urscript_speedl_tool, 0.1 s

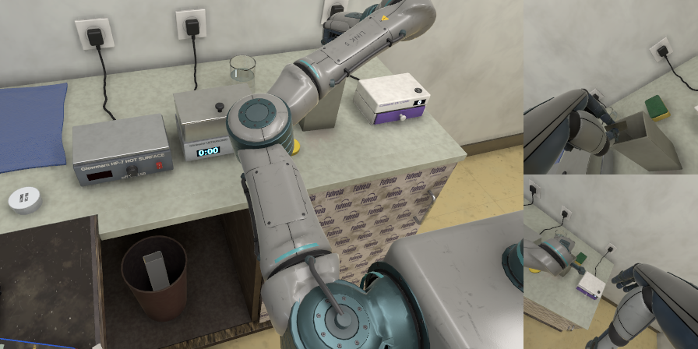R 420 216 645, 2 100 -9, -22 9 97, 93, tips 15 -10 122, 21 103 119, 4 105 123, -13 105 119, -28 101 98. L 189 460 792, -15 97 20, 54 25 -80, 0, tips 16 -44 120, 18 -55 121, 7 -33 70, -8 -29 64, -18 -30 57. Camera 1439, 4 73 68, 100 -5 0

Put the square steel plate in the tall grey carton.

speedl(in_tool([0.000, 0.000, 0.000, 0.00, 0.00, 0.00]), a=5) # right
rq_move(0) # right
set_thumb([0.000, 0.000, 0.000]) # right
set_index([0.000, 0.000, 0.000]) # right
set_middle([0.000, 0.000, 0.000]) # right
set_ring([0.000, 0.000, 0.000]) # right
set_little([0.000, 0.000, 0.000]) # right
speedl(in_tool([0.001, -0.060, 0.021, -0.13, -0.03, -0.03]), a=5) # left
rq_move(255) # left
set_thumb([0.000, 0.000, 0.000]) # left
set_index([0.000, 0.000, 0.000]) # left
set_middle([0.000, 0.000, 0.000]) # left
set_ring([0.000, 0.000, 0.000]) # left
set_little([0.000, 0.000, 0.000]) # left
